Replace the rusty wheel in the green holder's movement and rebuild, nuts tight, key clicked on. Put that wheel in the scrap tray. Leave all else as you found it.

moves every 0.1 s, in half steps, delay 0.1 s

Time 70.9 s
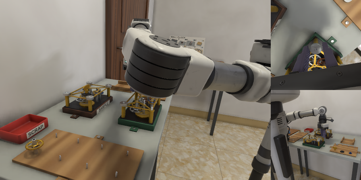C518 R501554413500600500580500560030e506512325

R500500500
hold
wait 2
R501500502500452500500
R501500502500402500500
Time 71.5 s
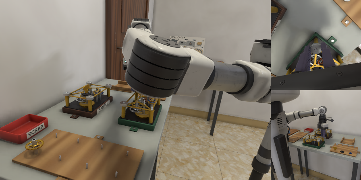C518 R501554413500600500578500562024e506512325

R501500502502384499500
R501500502502382499500
R501500502502382499500
R501500502500382500500
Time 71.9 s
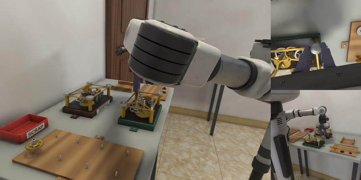C518 R501554413500600500505500600024e508506324

R501500502500382500500
R501500502503382501500
R501500502503382501500
R501500502503382501500e506486501
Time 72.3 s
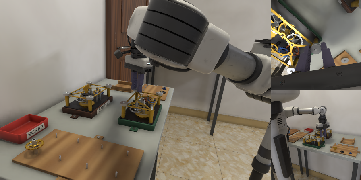C518 R501554413500600500427500568024e510499324

R501500502500382500500
R499500503500382500500e498502501
R499500503503382501500e500502500
R499500503503382501500e496512498
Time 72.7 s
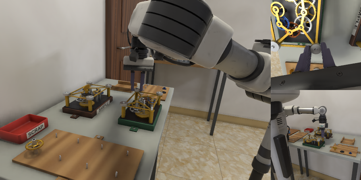C518 R501554413500600499401500488024e511496324

R499500503501382502500e500500500
R499500503501382502500e498502501
R499500503501382502500e500500500
R499500503501382502500e501494502
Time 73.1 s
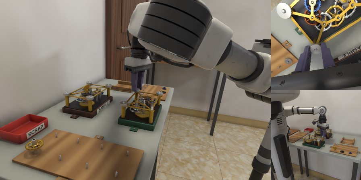C518 R502554413500600500446500416024e511497324

R499500503501382502500e500500500
R498500501501384502500
R498500501502384499500e499504498
R498500501502382499500e499502498
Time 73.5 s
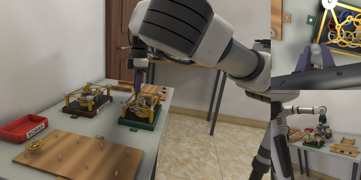C518 R502554413500600500529500404024e511495324

R498500501501382502500e502496499
R498500501501390502510e500502500
R498500501500430500507
R500500500500474500500
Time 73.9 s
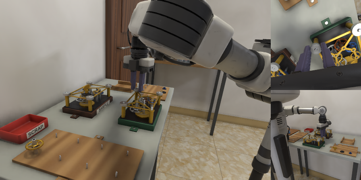C518 R502554413500600500589500455024e511496324

hold
R500500500500508500500
R500500500500550500500
R500500500500594500500
